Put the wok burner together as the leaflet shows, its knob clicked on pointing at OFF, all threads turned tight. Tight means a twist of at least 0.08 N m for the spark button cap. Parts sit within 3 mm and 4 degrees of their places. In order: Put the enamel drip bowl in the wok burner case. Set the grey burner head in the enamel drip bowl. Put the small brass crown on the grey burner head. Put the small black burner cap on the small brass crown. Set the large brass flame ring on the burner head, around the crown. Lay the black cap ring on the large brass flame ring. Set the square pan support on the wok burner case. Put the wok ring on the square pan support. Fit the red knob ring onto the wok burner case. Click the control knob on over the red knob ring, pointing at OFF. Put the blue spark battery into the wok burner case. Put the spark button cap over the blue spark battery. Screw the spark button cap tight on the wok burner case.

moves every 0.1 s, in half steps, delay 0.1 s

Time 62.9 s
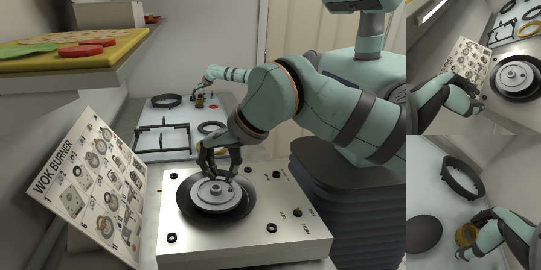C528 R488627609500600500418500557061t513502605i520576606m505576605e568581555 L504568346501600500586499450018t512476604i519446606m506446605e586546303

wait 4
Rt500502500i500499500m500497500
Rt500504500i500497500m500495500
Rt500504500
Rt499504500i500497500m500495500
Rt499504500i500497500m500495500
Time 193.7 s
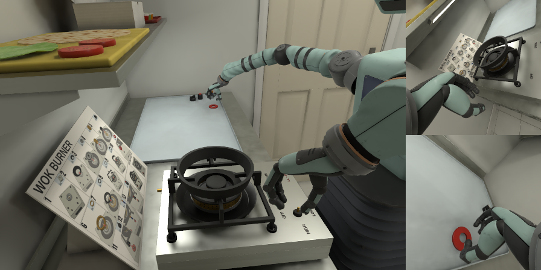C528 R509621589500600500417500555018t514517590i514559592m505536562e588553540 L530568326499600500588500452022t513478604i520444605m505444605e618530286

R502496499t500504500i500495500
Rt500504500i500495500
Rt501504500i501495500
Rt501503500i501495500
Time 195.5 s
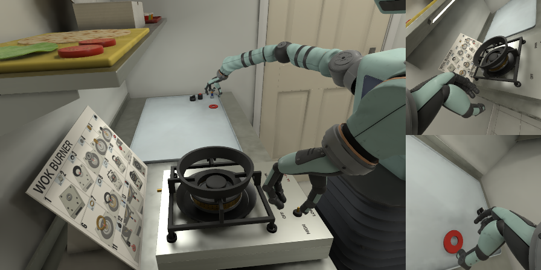C528 R508614591500600500417500556043t513501599i513577601m505537562e588551540 L530568326500600500588500452022t513478604i520444605m505444605e618530286

R502508499
R502522499
R503536498
R502544499
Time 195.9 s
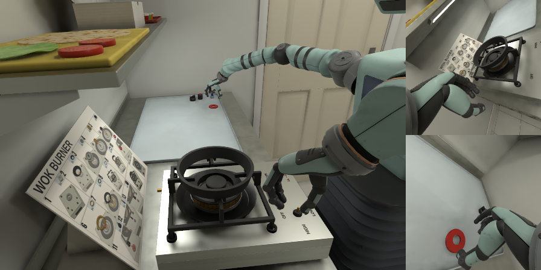C528 R508619591500600500417500556043t513501599i513577601m505537562e587554540 L530568326499600500588500452022t513478604i520444605m505444605e618530286

R502540499
R502534499
R503524498
R503514498
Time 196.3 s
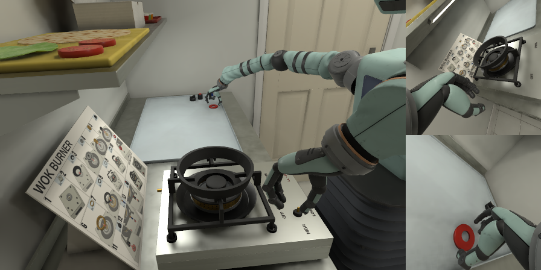C528 R508628591500600500417500556043t513501599i513577601m505537562e585560539 L530568326500600500588500452022t513478604i520444605m505444605e618530286

R502506499
hold
hold
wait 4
R503504498t500505495i500495494
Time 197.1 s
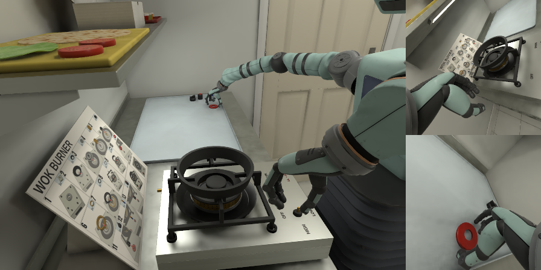C528 R508629591500600500417500556043t513501599i513577601m505537562e584561538 L530568326500600500588500452022t513478604i520444605m505444605e618530286

R502510496t500506494
R502510496t500505494i500496494
R502506499t500504495i500496495
Rt500503497i500495497
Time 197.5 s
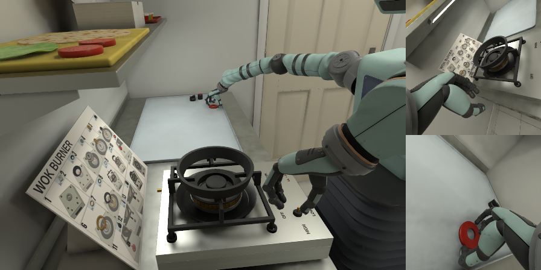C528 R508632591500600500417500556034t513507593i513571594m505537562e583563537 L530568326500600500588500452022t513478604i520444605m505444605e618530286

R503498498t500505498i500495498
Rt500501500i500501500
Rt500503500i501497500m500500499
Rm500500498
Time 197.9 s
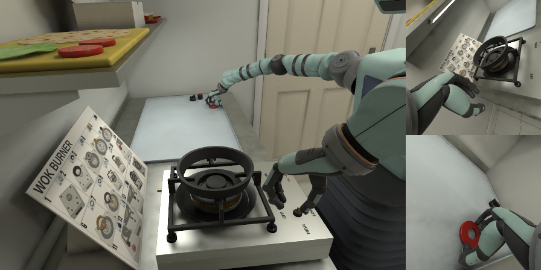C528 R509632591500600500417500556030t513510591i513569592m505537562e584563537 L530568326499600500588500452022t513478604i520444605m505444605e618530286

Rt500504499i501494499m500500497
Rt500505499
Rm500500498
R502492499t499505499i500493499m500500498
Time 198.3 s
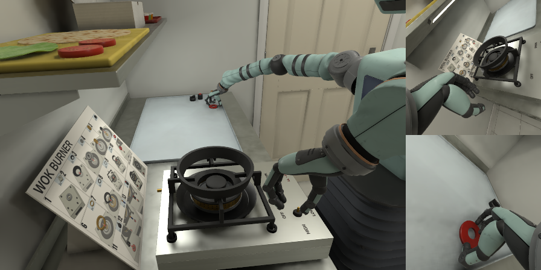C528 R508632591500600500417500556030t514511591i513569592m505537559e584563537 L530568326500600500588500452022t513478604i520444605m505444605e618530286

R502486499t500506499m500500498
R502478499i501491498m500500498
R502468496t500507499m500500498
R503456494
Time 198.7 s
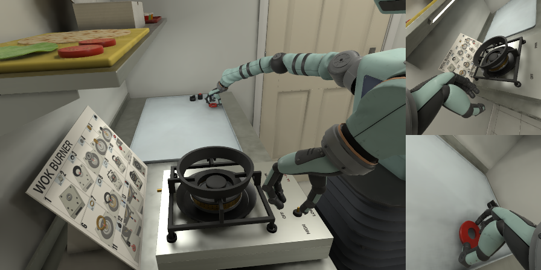C528 R508628591500600500417500556029t514511591i513569592m505537556e585560539 L530568326500600500588500452022t513478604i520444605m505444605e618530286

R505446485501498502500t500509498i502490497m500501498
R510442457501494502500
R517444425500490500500t500510498i501489497m500501498
R522458399499488498500
